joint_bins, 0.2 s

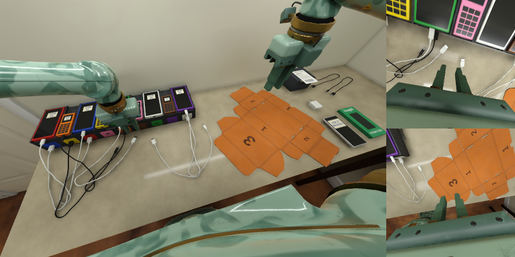R joints 127 71 -95 121 152 -128 97, 408 -327 1033, 0 -1 -100, 1 -100 1, 21. L joints 118 28 -118 104 121 -80 96, 494 123 873, 1 0 -100, 4 -100 0, 24. Torso joints 245. Base. Camera 175 -20 1267, 54 -16 -83, -28 -96 0

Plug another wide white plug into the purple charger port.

128 128 128 128 128 128 128 48 121 110 126 121 121 138 151 55 128 128 128 128
